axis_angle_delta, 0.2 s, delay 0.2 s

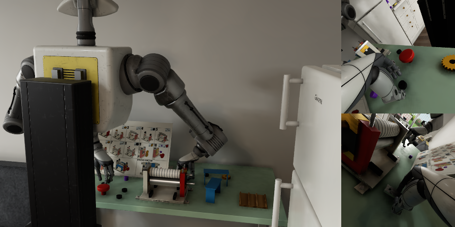R 577 -186 15, 0 1 -100, -32 95 1, 5, tips 17 35 122, 19 66 123, 7 47 72, -11 44 64. L 379 166 33, -1 -3 -100, 31 95 -3, 39, tips 14 -23 134, 25 -79 135, 7 -79 135, -11 -44 72. Base. Camera -945 -721 707, 91 37 -21, 38 -93 1

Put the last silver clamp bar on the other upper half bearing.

right position: 0.0 0.0 1.7; rotation: 0.65 0.76 -0.05 0.1; gripper: 0.0; thumb: 0.1 1.0 -0.4; index: 0.1 -1.0 -0.4; middle: 0.0 0.0 -0.3; ring: 0.0 0.1 -0.3
left position: 0.0 0.0 0.0; gripper: 4.0; thumb: 0.0 0.1 0.0; index: 0.0 0.0 0.0; middle: 0.0 0.0 0.0; ring: 0.0 0.0 0.1
